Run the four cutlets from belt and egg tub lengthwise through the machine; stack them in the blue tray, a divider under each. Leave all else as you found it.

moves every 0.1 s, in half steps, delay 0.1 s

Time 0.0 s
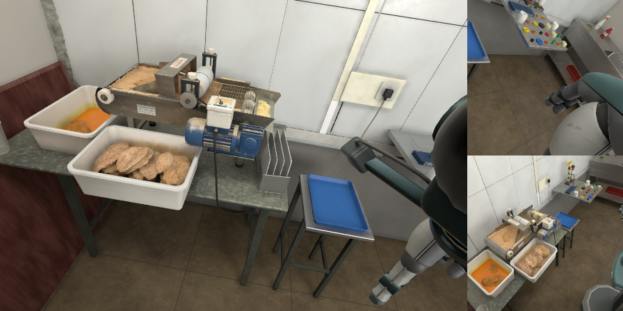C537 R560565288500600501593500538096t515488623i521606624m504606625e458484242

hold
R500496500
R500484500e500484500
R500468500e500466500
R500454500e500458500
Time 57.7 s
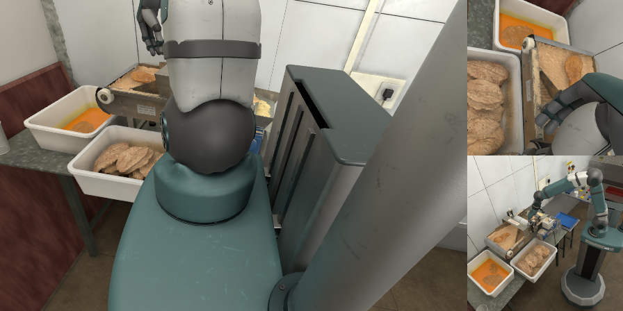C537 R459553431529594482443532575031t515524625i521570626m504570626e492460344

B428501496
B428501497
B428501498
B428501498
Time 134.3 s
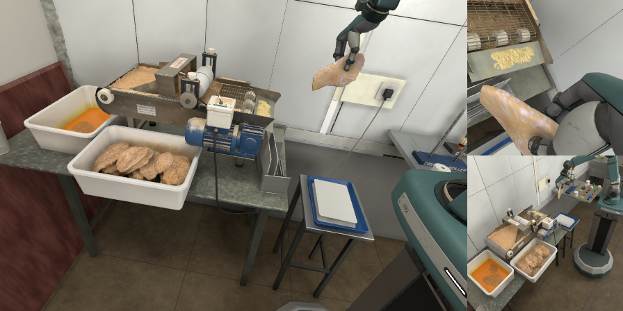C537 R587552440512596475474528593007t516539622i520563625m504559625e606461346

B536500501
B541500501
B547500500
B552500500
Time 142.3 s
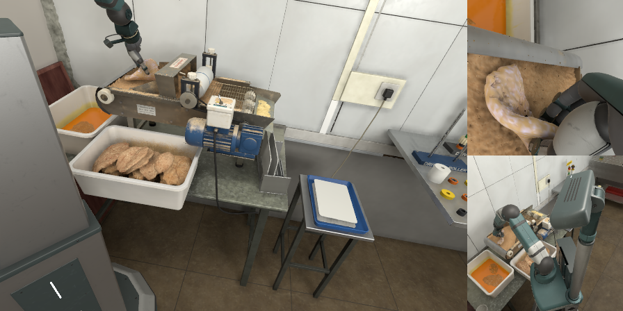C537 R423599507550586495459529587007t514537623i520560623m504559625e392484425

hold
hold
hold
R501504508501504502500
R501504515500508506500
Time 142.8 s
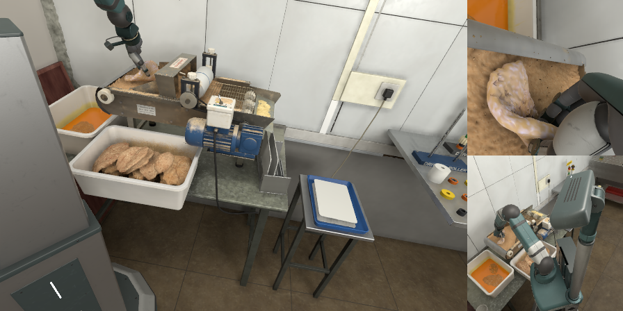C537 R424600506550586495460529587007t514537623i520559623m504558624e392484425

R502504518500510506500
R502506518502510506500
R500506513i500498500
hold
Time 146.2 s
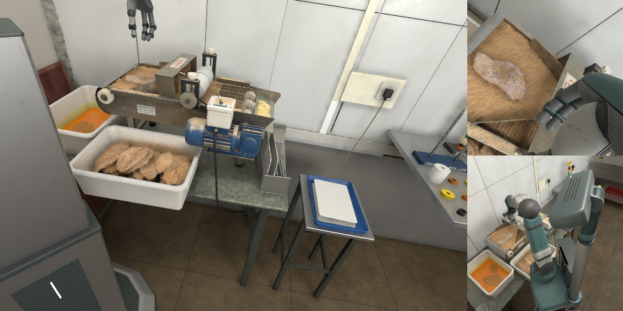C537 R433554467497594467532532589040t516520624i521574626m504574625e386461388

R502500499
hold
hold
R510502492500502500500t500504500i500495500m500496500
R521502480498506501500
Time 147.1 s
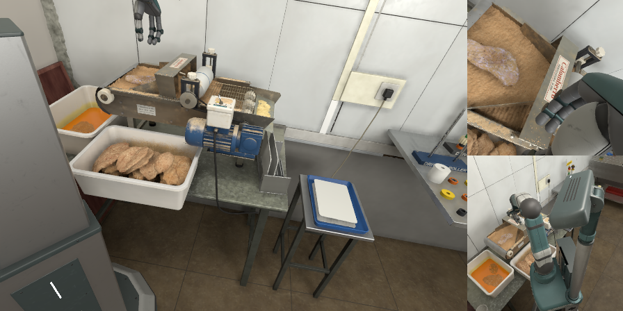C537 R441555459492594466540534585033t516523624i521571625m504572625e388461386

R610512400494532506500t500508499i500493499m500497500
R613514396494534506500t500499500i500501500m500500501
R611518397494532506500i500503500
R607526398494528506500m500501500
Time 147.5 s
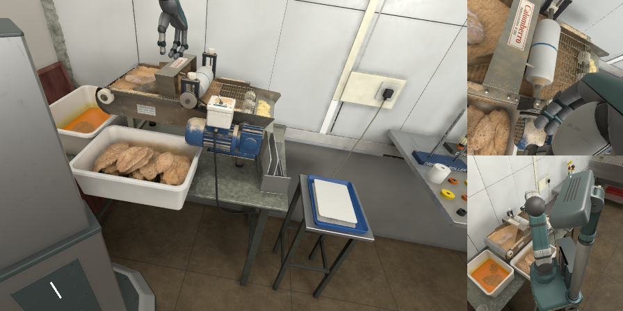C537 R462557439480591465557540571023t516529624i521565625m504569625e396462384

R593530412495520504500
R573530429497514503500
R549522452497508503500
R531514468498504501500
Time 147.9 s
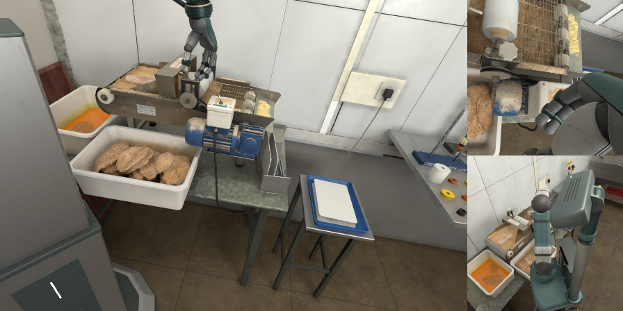C537 R481563421470589466567545559030t515525624i521569625m504570625e408466383

R516508484
hold
hold
hold
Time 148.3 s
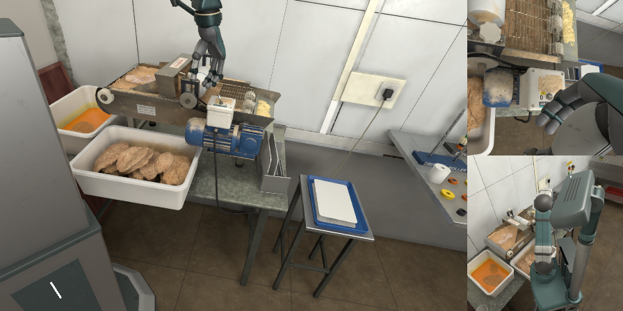C537 R485565417469589465567546558030t515524624i521569625m504570625e411468383

R501500502499496503500
R502502506497490503500
R506508511496480506500
R508510516492470509500
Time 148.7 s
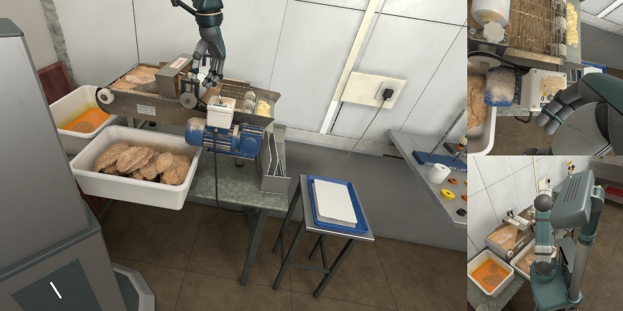C537 R486565418470588462563548561030t515524624i521569625m504570625e412468384

R512514523490462514500
R513516527489454516500
R513518525489452516500
R510520524491454516500
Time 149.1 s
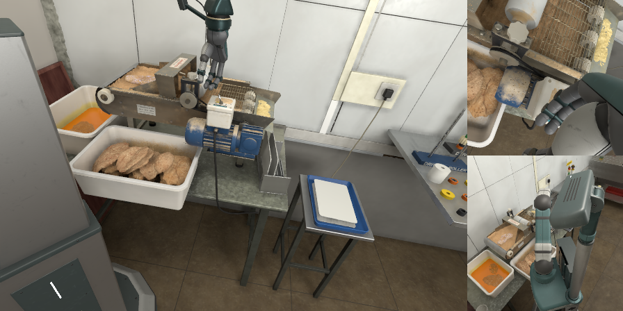C537 R489568422475581447537559572030t515524624i521569625m504570625e420475389

R506528519494466513500
R506536511496478508500
R503534503
R502526499
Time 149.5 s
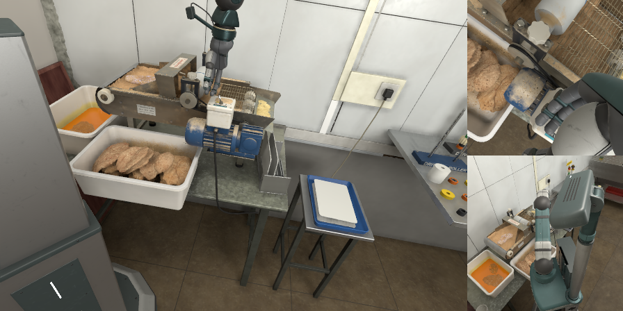C537 R490575425481577439515564576030t515524624i521569625m504570625e427483395

R516510492500502500500
R531496485500506500500
R540490482500508500500
R540488482500506500500
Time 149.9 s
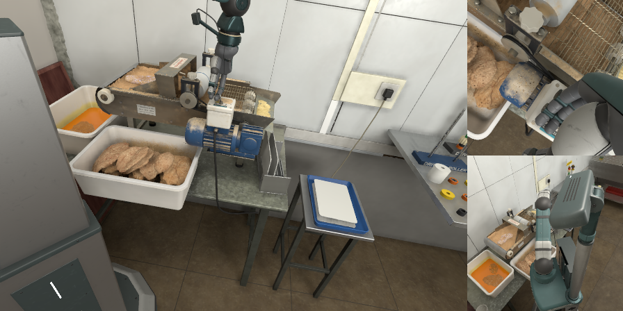C537 R495576424479577439517564575030t515524624i521569625m504570625e430486395

R532478489500504500500m500499500
R536474494501506497500
R555488500m497496499
R559512505500504500500m499499500
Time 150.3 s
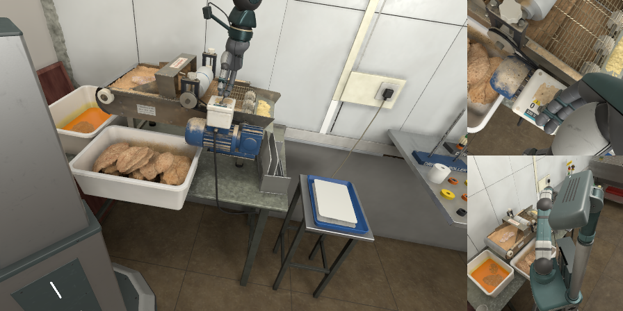C537 R502572422478577440519564575030t515524624i521569625m505569625e433489394

R535528509
R510536505m500501500
R499524503
hold
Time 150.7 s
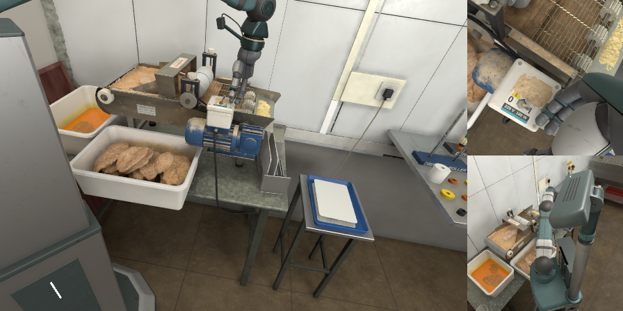C537 R509578423476577440520564574030t515524624i521569625m504569625e440498396

hold
hold
hold
hold
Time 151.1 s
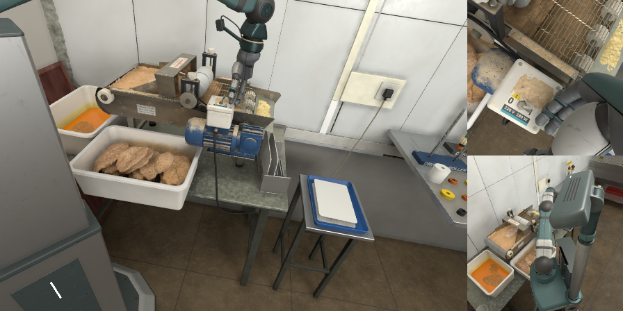C537 R509578423477577440520564574030t515524624i521569625m504570625e440498396

hold
hold
hold
R501500497
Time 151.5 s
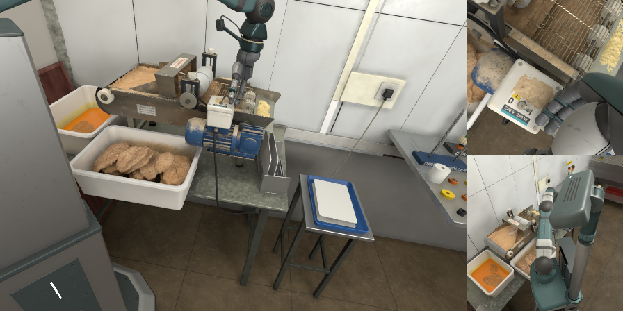C537 R509578423477577440520564574030t515524624i521569625m504570625e440498396

hold
R500500500
hold
hold
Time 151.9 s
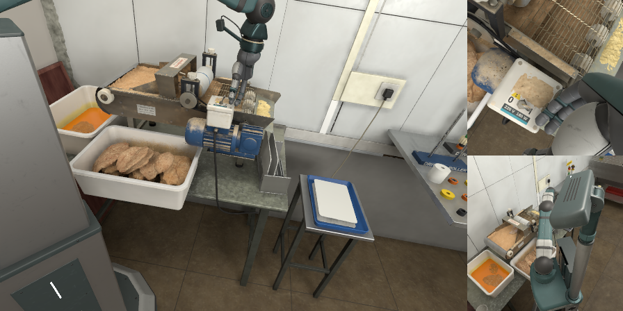C537 R509578423477577440520564574030t515524624i521569625m504570625e440499396

hold
hold
hold
hold
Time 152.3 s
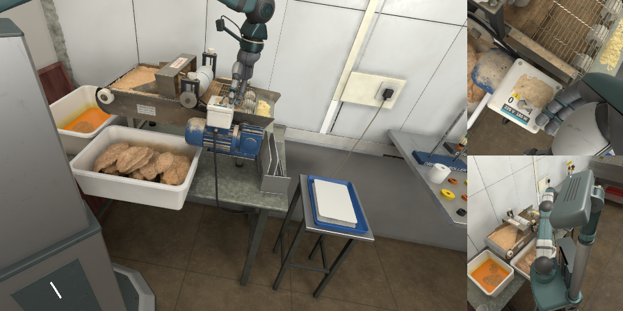C537 R509578423477577440520564574030t515524624i521569625m504570625e440499396

hold
hold
hold
hold
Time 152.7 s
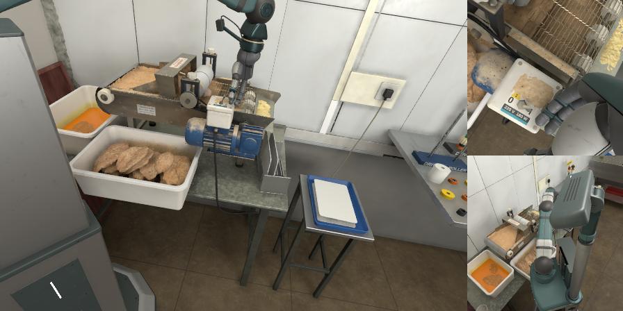C537 R509578423477577440520564574030t515524624i521569625m504570625e440499396

hold
hold
hold
hold
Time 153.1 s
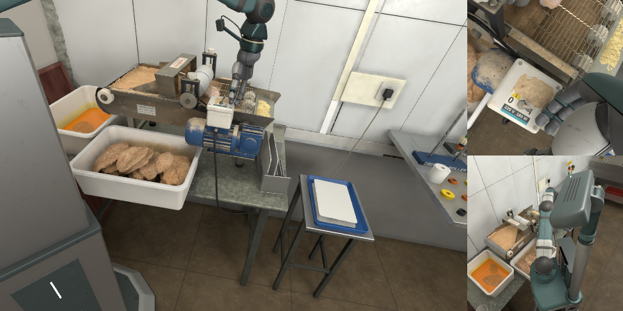C537 R509578423477577440520564574030t515524624i521569625m504570625e440499396

hold
hold
hold
hold
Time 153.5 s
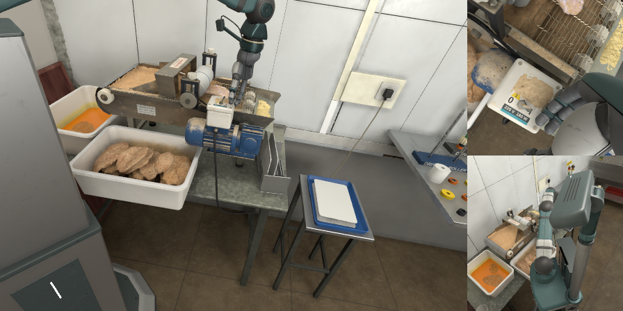C537 R509578423477577440520564574030t515524624i521569625m504570625e440499396

hold
hold
hold
R497498499
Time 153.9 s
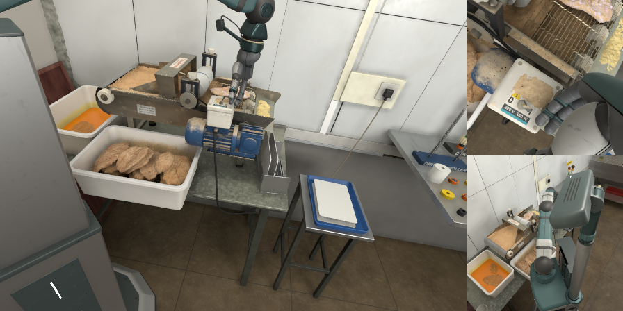C537 R509578423477577440520564574030t515524624i521569625m504570625e440499396

R487496498
R473494496
R462490494500498500500
R458490493
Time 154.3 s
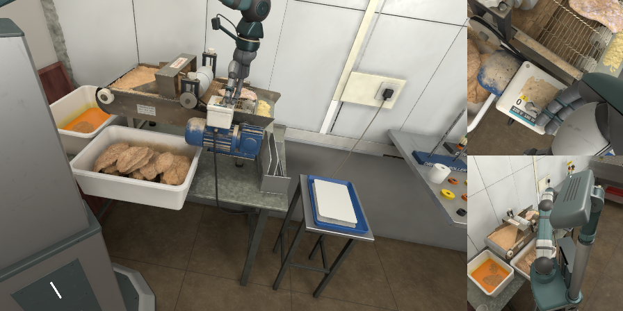C537 R505577422477577440520564574030t515524624i521569625m504570625e438495395

R463490496500498500500
R471490495500498500500
R478484497
R483478499
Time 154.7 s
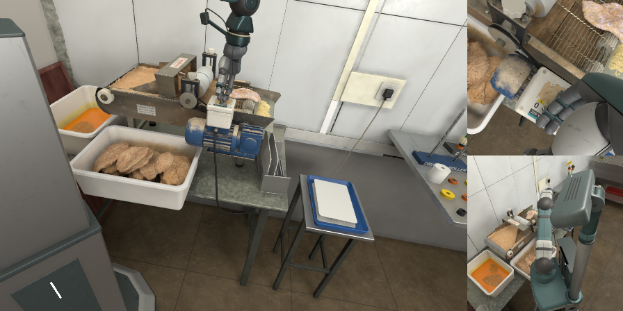C537 R499575421478577440520563575029t515524624i520567625m504570625e432487394

R494480502
hold
R502500499
hold
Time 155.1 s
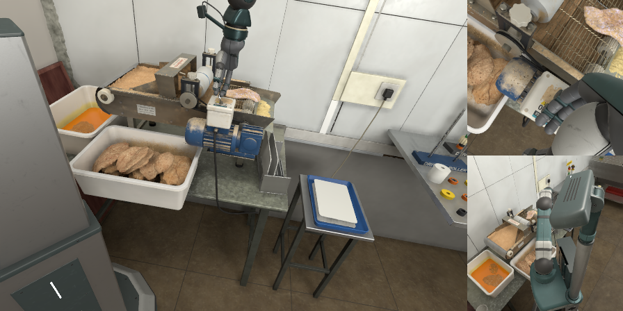C537 R497572421478577440519564575030t515524624i521569625m504570625e430485393

R499500498
hold
R496496499t500487500i500513500m500513500
R484490503501502497500t500475500i500525500m500522500
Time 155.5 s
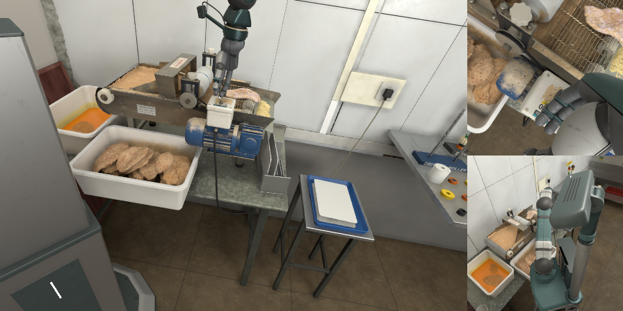C537 R497572421478577440519564575031t515524624i521570625m504570625e431486393

R468478506503504495500t500471500i500530500m500531500
R448464509502508493500m500523500
R430458517504510492500t500487499m500514500
R417464524504510492500i500504499
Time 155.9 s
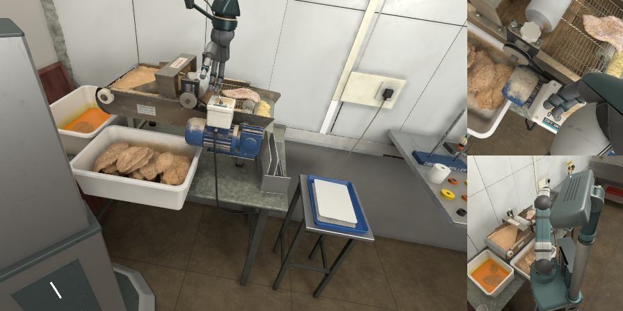C537 R489566423479579442525562575092t515494624i521601625m504602626e424479392

R404476535506508492500
R389488546508508491500t500499500
R379496554508506491500
R374502557508502493500
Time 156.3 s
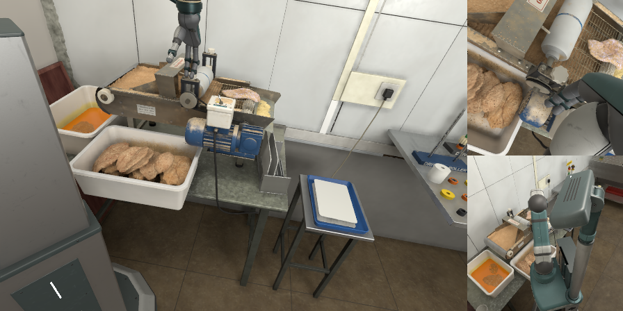C537 R467562431481583447533556576096t515490624i521604625m504604626e407467389

R370508559509498495500
R370514559509494495500
R368522559508490497500
R370528559506486500500
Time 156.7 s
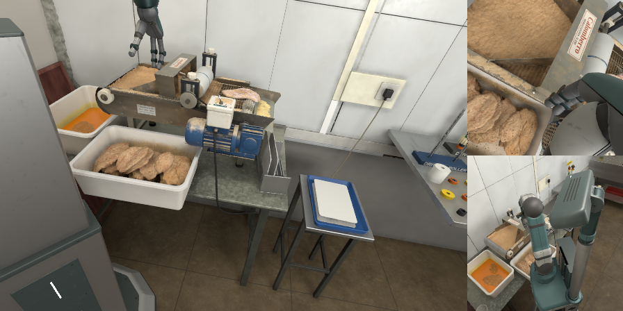C537 R439564444486587453533549581096t515490624i521604625m504604626e391461386

R371532561506482500500
R369534561504480501500
R366536560504480501500
R366536560505480503500
